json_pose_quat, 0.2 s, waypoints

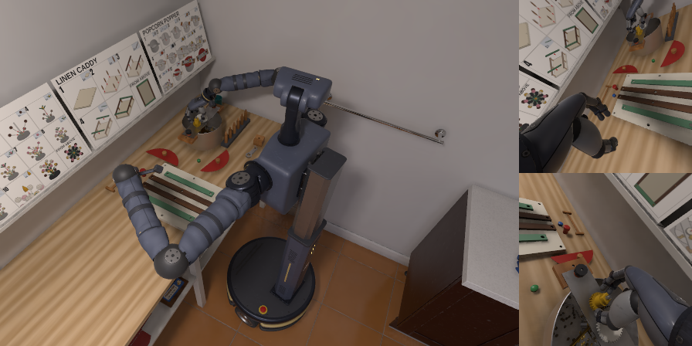R 651 -117 1016, 1 0 -100, 75 66 1, 34, tips 15 22 124, 24 71 125, 6 71 125, -10 41 63, -21 40 56. L 430 401 1123, 0 0 -100, -87 50 0, 41, tips 16 -19 124, 24 -75 125, 6 -75 125, -10 -41 66, -21 -39 60. Base. Camera -334 761 2090, 36 -56 -75, -79 -60 7
{"right": {"position": [0.651, -0.117, 1.016], "rotation": [0.006, 0.412, 0.911, 0.003], "gripper": 0.034, "thumb": [0.015, 0.022, 0.124], "index": [0.024, 0.071, 0.125], "middle": [0.006, 0.071, 0.125], "ring": [-0.010, 0.041, 0.063], "little": [-0.021, 0.040, 0.056]}, "left": {"position": [0.430, 0.401, 1.123], "rotation": [0.000, -0.499, 0.867, -0.001], "gripper": 0.041, "thumb": [0.016, -0.019, 0.124], "index": [0.024, -0.075, 0.125], "middle": [0.006, -0.075, 0.125], "ring": [-0.010, -0.041, 0.066], "little": [-0.021, -0.039, 0.060]}, "base": [0.000, 0.000, 0.000]}

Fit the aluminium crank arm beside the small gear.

{"right": {"position": [0.650, -0.117, 1.020], "index": [0.024, 0.072, 0.125], "middle": [0.006, 0.072, 0.125], "ring": [-0.010, 0.041, 0.066], "little": [-0.022, 0.040, 0.059]}, "left": {"position": [0.431, 0.400, 1.124], "rotation": [0.001, -0.497, 0.868, -0.002], "gripper": 0.042, "index": [0.023, -0.075, 0.125], "ring": [-0.010, -0.040, 0.065], "little": [-0.021, -0.039, 0.059]}, "base": [0.000, 0.000, 0.001]}
